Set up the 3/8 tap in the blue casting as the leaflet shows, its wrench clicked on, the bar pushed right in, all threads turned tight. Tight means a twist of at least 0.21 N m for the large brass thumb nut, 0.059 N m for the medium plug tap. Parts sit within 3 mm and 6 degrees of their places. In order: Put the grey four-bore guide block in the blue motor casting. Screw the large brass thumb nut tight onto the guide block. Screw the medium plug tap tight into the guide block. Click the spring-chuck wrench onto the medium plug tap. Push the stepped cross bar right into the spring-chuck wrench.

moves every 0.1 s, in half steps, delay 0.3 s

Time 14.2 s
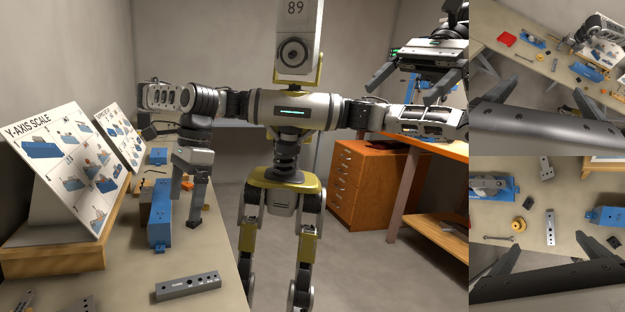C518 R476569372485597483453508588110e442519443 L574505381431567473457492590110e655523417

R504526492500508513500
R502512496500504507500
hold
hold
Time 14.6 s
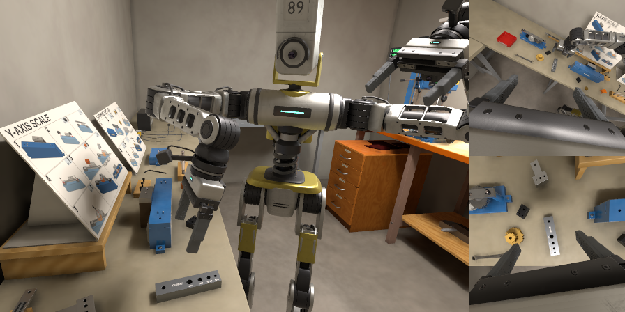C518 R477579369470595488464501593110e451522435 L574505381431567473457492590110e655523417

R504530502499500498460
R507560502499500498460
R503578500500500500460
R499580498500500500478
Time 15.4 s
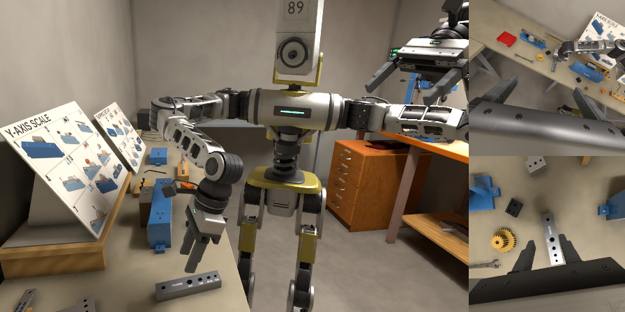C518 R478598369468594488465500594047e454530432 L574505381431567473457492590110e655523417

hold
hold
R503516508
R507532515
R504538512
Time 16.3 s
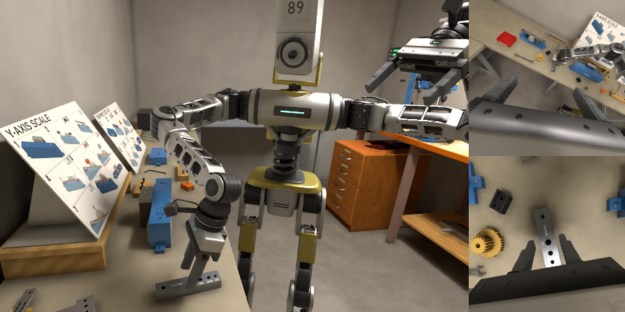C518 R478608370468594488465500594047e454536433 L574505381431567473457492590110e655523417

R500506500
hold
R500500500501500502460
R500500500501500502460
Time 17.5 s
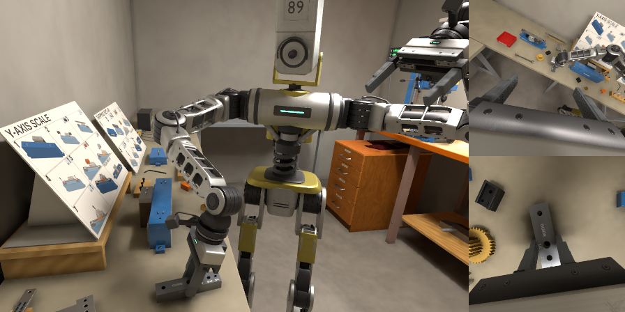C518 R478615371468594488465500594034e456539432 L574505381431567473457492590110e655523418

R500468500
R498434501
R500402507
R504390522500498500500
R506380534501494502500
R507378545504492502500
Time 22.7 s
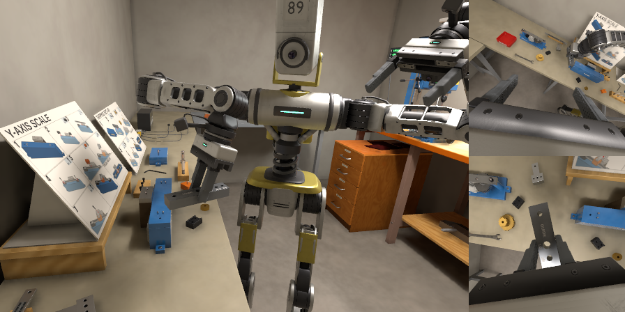C518 R481566386471594482446500584034e443516443 L574505381431567473457492590110e655523417

B500500492
B500500483
B500500474
R498494504 L498500501 B500500466
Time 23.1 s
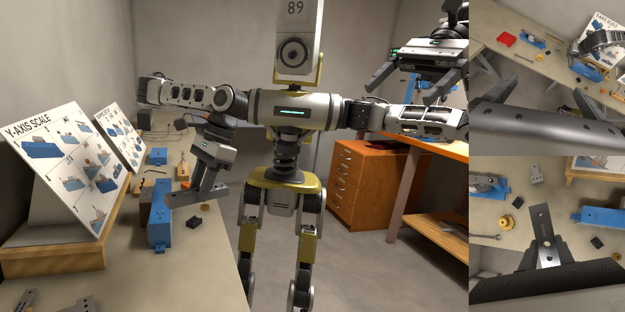C518 R480566386471594482446500584034e443516443 L574505381430567473458492590110e654523417

L498500501 B500500458
B500500450
R500496500 B500500444
B500500438
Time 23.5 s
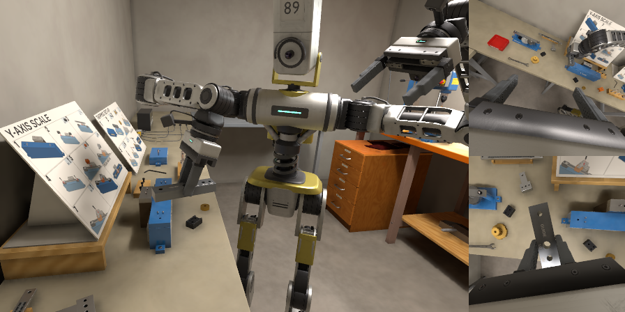C518 R471566393469594485454500589034e439516452 L564505380428567480466492594110e648523410

B500500433
L498500501 B500500428
R501496502 B500500424
B500500422
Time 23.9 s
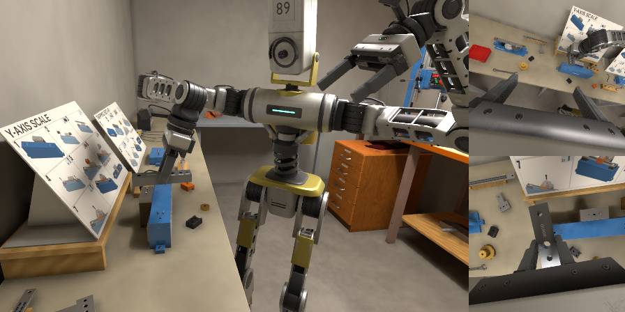C518 R453566409467594490471500596034e433516472 L542505379426567493483492598110e632523395

B500500421
R501494502 B500500420
B500500420
B500500422
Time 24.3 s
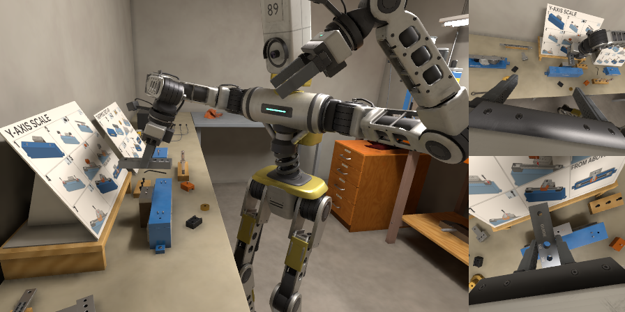C518 R436566435466594498494500600034e431516500 L515505385426567510507492599110e606523379

B500500425
B500500428
B500500432
B500500437
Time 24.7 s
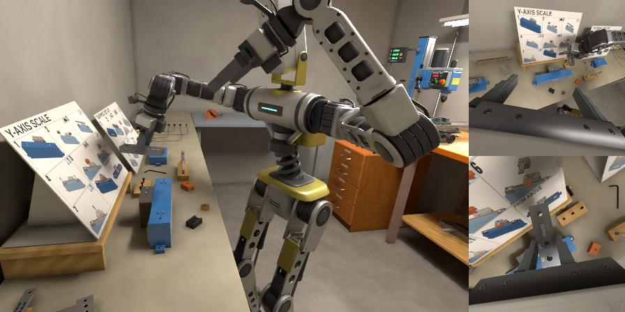C518 R424566465466594507519500598034e436516530 L489505397431567528531492595110e576523369

R502496499 B500500443
B500500449
L503498498 B500500457
B500500465
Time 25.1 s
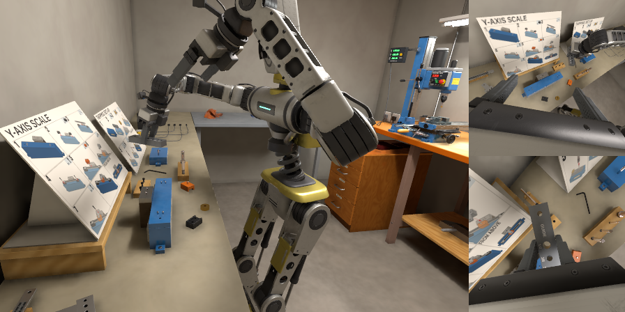C518 R421566492469594513538500592034e446516554 L471505412438567542550492587110e549523367

R502494496 B500500473
B500500482
L502500499 B500500491
L503500498
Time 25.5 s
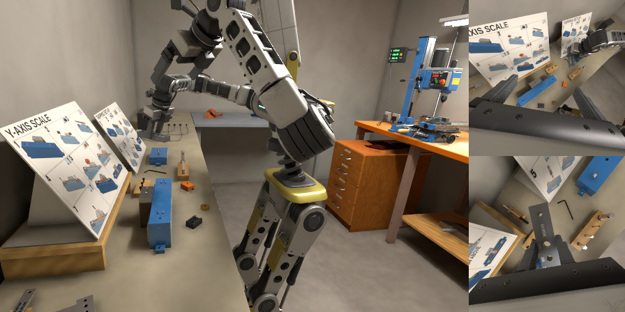C518 R422566508470594517550500587034e454516568 L461505423444567549560492580110e531523368

hold
hold
hold
hold
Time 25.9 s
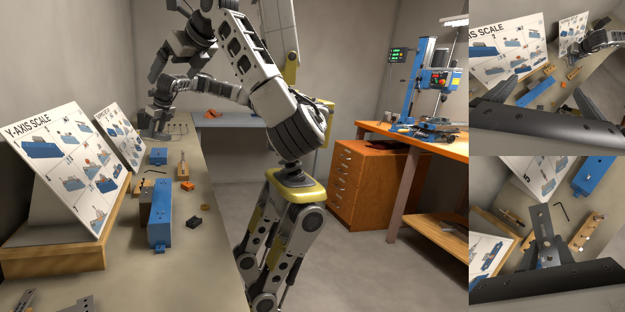C518 R422566511471594518552500586034e457516571 L459505425445567550562492578110e527523369

R495504524502488496500
R489512551501470492500
R484522578502450486500
R481526590501432482500
R481526590501420482500
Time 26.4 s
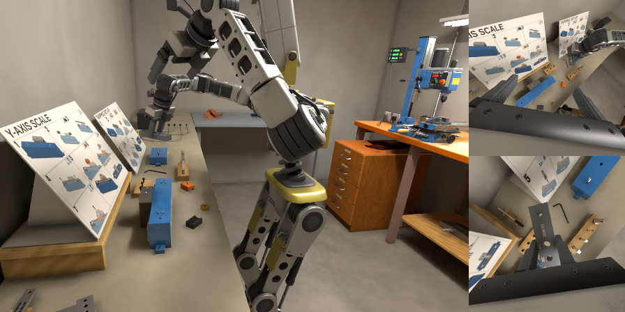C518 R421567514472594517546498589034e458516573 L459505425445567550562492578110e527523369

R481524587501414484500
R484522581499412486500
R483520576496412488500
R484520575492414493500
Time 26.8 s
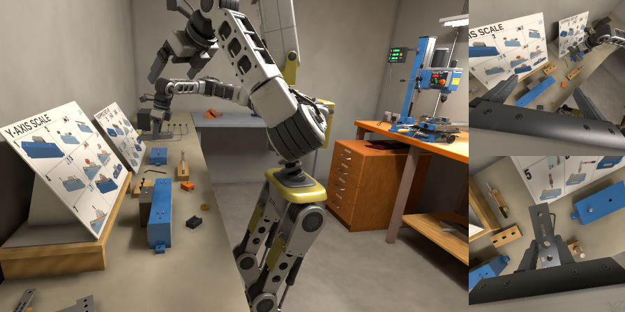C518 R417573534480598503493495600034e466522590 L459505425445567550562492578110e527523369

R484520575490414497500
R484520575490414500500e522508519
R484520575488416504500e513508513
R484518578486418505500e506510505
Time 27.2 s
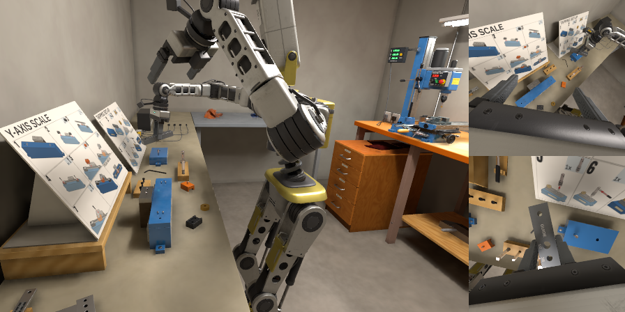C518 R413579551490599488433502574034e475526600 L459505425445567550562492578110e527523369

R482522585485422507500e495510496
R481524583485428509500
R485526572487444510500
R490526556490462507500
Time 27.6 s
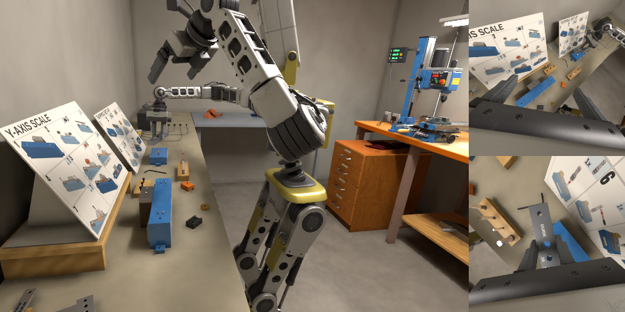C518 R409585568500597475402505520034e479529604 L459505425445567550562492578110e527523369

R493526530495478504500
R498524514
R500512503
R501500502
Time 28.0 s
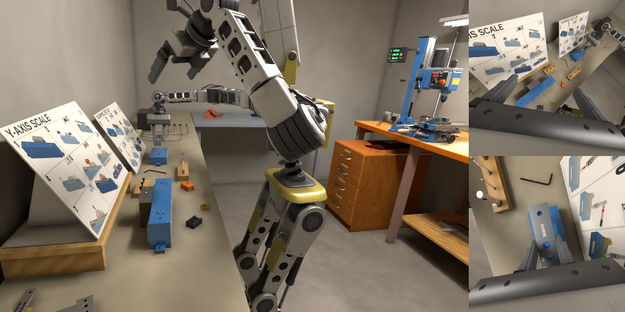C518 R406592583506594467401500483034e475532601 L459505425445567550562492578110e527523369

hold
R500494500498498501500
hold
hold
hold
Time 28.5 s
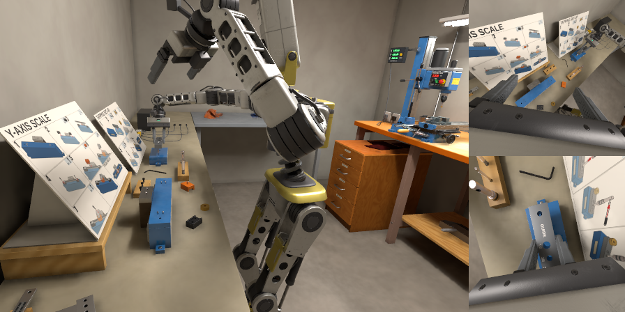C518 R406595584506594467402500481034e474533599 L459505425445567550562492578110e527523369

hold
R502494499
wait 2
R500494500
R499496498499500498500
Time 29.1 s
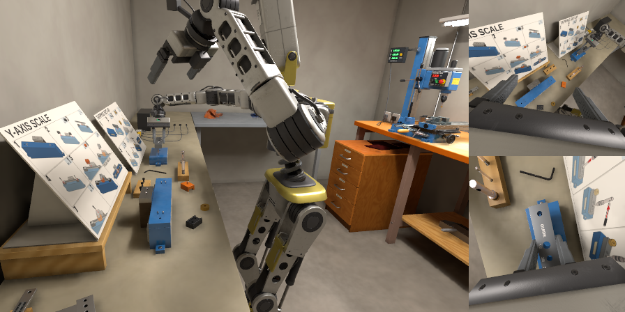C518 R406595584506594466402499480034e474533599 L459505425445567550562492578110e527523369

R499500496
R499506496
R500506497
R499506498
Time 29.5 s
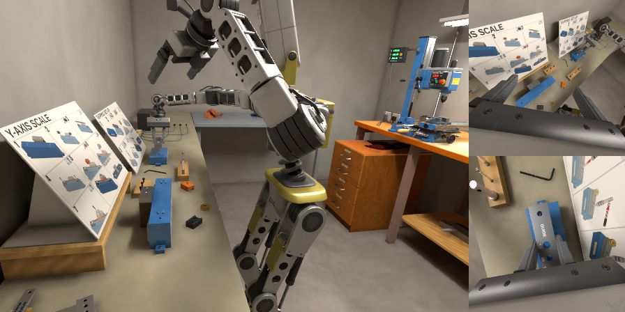C518 R406595583507594466402500480034e474534599 L459505425445567550562492578110e527523369

R500506500
R500506500
R500506500
R500506500
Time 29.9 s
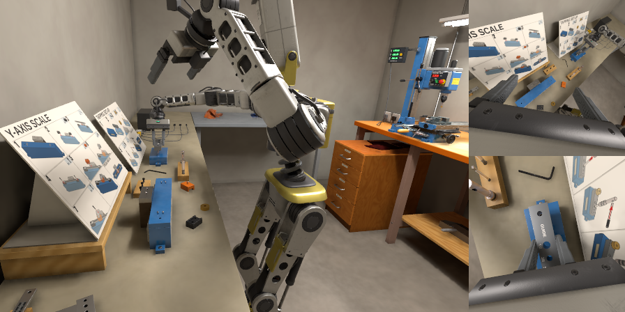C518 R406597583507594466402500480034e473534598 L459505425445567550562492578110e527523369

R500506500
R500506500
R500506500
R500506500
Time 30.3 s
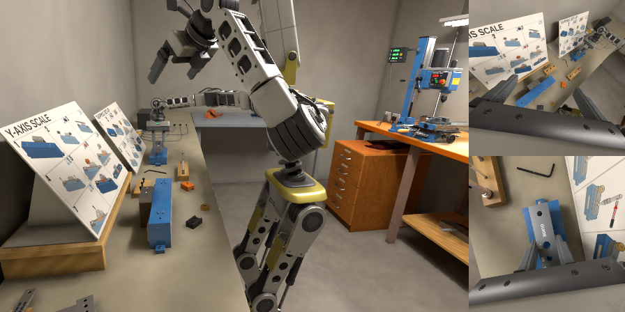C518 R406600583507594466402500480034e473535598 L459505425445567550562492578110e527523369

R500504500
R502504499
R502506499
R501506502
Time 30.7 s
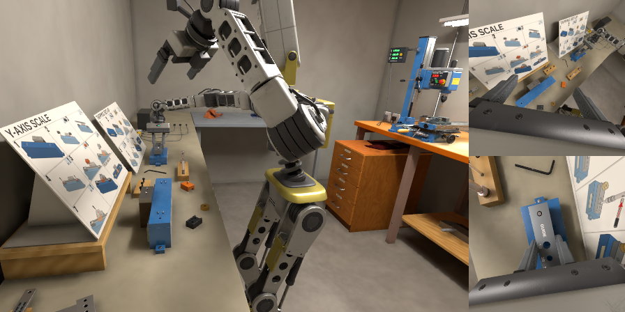C518 R406602583507594466402500480034e473536597 L459505425445567550562492578110e527523369

R501506502
R500506500
R502508499
R502514499
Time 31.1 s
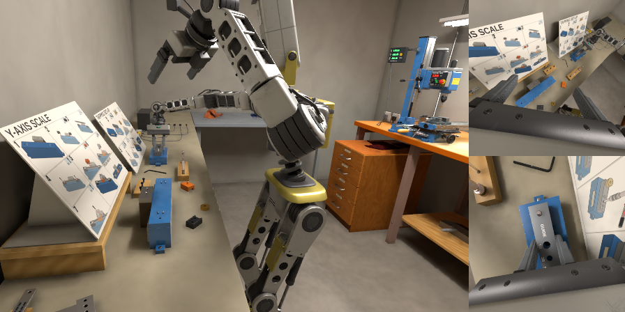C518 R406605583507594466402500480034e472537597 L459505425445567550562492578110e527523369

R498496501
R500496500
hold
hold
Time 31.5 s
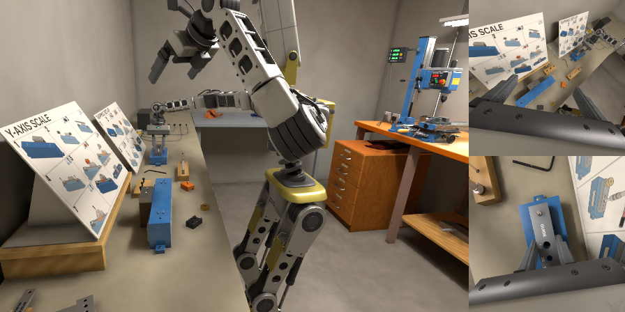C518 R406605583507594466402500480034e472538596 L460505425445567550562492578110e527523369

hold
hold
R502500499500500500514
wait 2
R500502500
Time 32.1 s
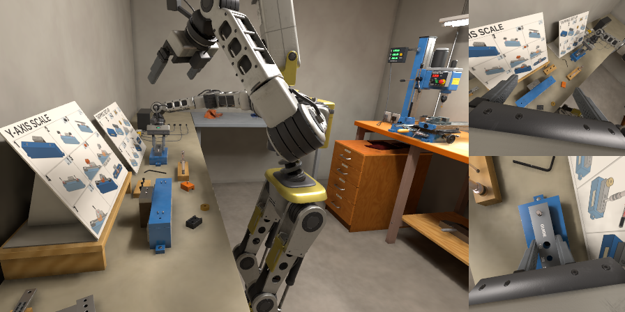C518 R406605583507594466402500480034e472538597 L459505425445567550562492578110e527523369

hold
hold
hold
hold
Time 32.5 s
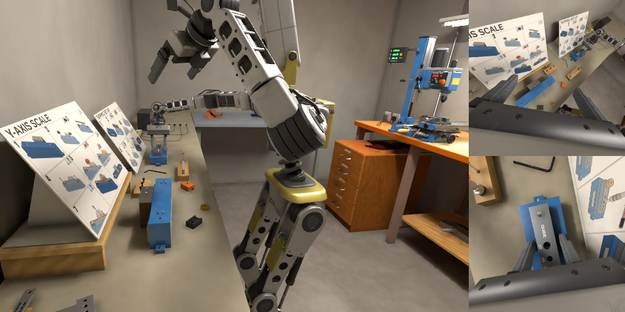C518 R406605583507594466402500480048e472538597 L460505425445567550562492578110e527523369

hold
R500502503
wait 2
R500474500
R502448496500500500497
R513442480504498505500
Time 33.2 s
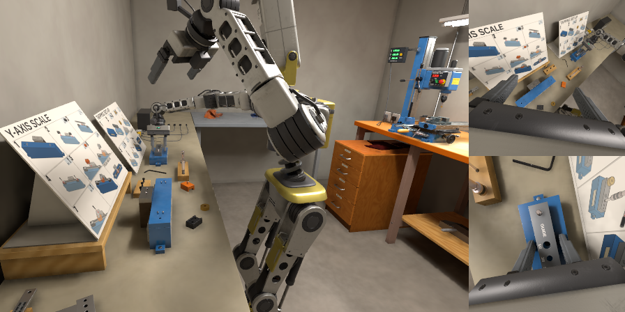C518 R406605583507594466402500480048e472538597 L460505425445567550562492578110e527523369

R522450463510496510500
R526466455519496518500
R527480449525498526500
R527486446529498531500
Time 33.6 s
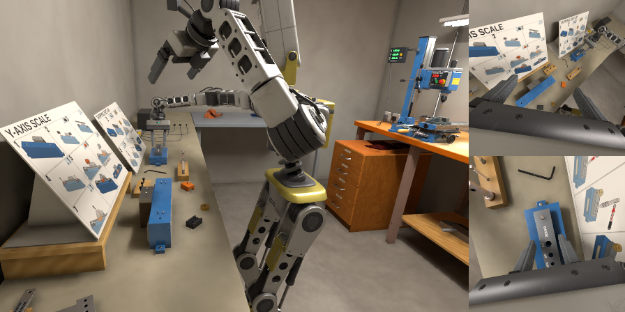C518 R407597581506594467402499479045e475534600 L460505425445567550562492578110e527523369

R531484438528494534500
R540480421531490537500
R551478405530486535500
R558480392516478521500
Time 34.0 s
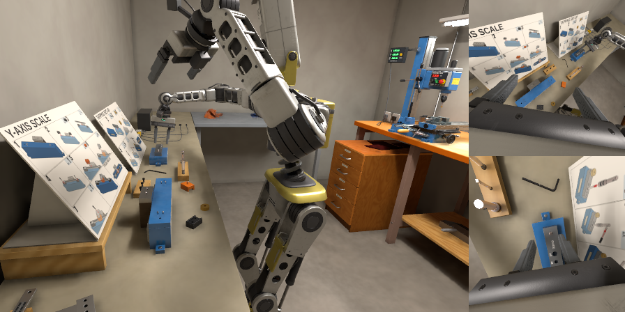C518 R412591571488598485404485476045e484531608 L460505425445567550562492578110e527523369

R565482384504470505500e463494475
R568488382500466497500e453492465
R568492382499464496500e447498455
R567500380499464496500e440502445
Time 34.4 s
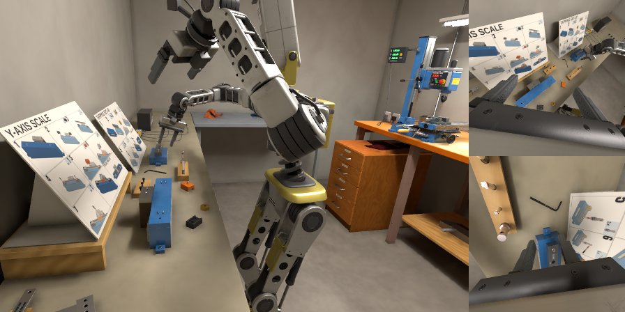C518 R423586550466594501413469461045e484530608 L460505425445567550562492578110e527523369

R568506382498464497500e438502432
R568512382498464497500e438508426
R567518383496464498500e441512417
R568526385496464498500e445516406
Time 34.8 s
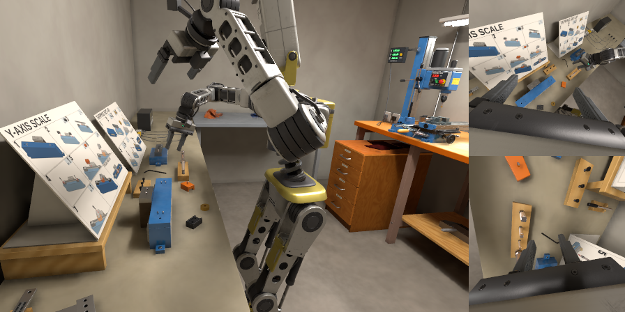C518 R438584524468594492426470439045e473529598 L460505425445567550562492578110e527523369

R568530385498466497500e450518395
R568532388503468490500
R570534391511470481500
R571534395522474473500
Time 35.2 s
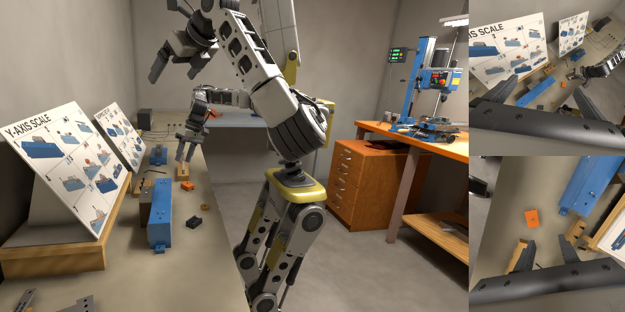C518 R453588498473595482445470422045e459532579 L460505425445567550562492578110e527523369

R569534402531476471500
R559534417525482481500
R545536437514488492500
R525536463505494496500
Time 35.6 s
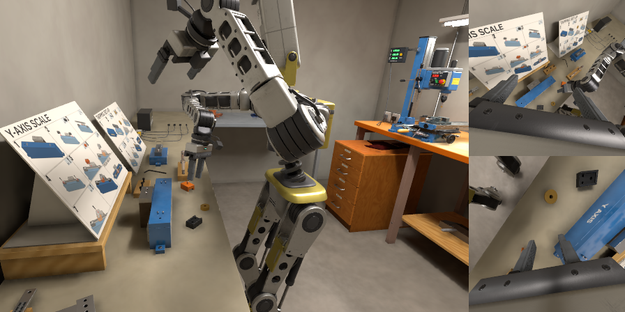C518 R468596474490599487461484409045e452536550 L460505425445567550562492578110e527523369

R508534484
R502520496
hold
R500500500
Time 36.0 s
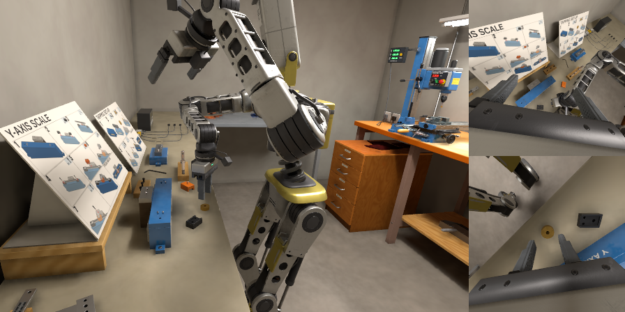C518 R478604460500600500470500405045e455541527 L460505425445567550562492578110e527523369

hold
R498504501
R497520502501498502500
R497534502
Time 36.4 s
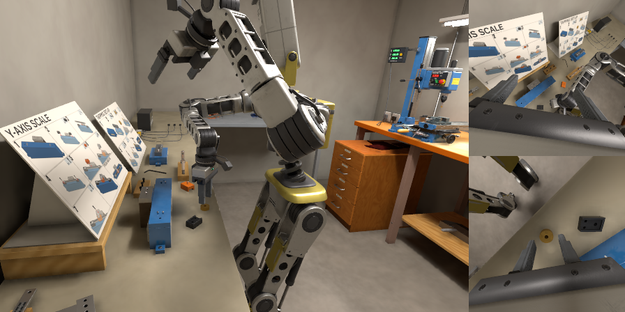C518 R478607459500600500470500405045e455542527 L460505425445567550562492578110e527523369

R498538501
R500532500
R500518500
hold
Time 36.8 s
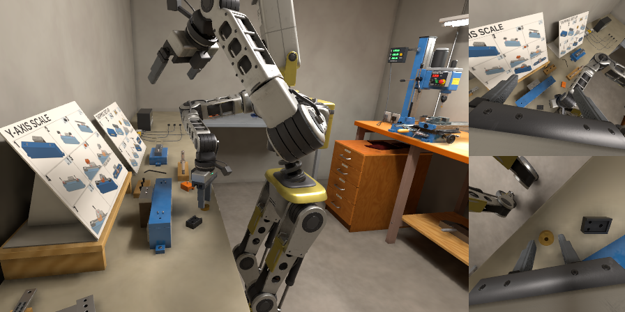C518 R478612459500600500471500404045e456544527 L460505425445567550562492578110e527523369

hold
R500500500500500500460
R500500500500500500460
R500500500500500500460
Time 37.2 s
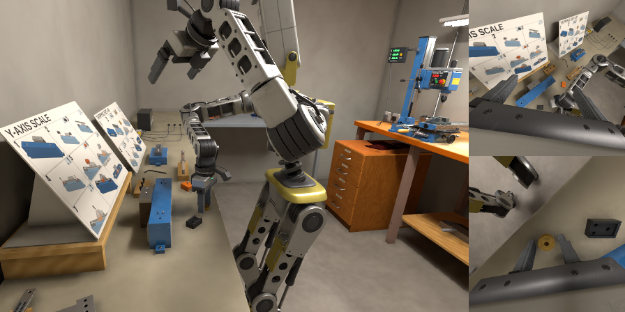C518 R478615459500600500471500404045e456546527 L460505425445567550562492578110e527523369

R500498500500500500490
R500498500500500500490
R500500500500500500490
R500500500
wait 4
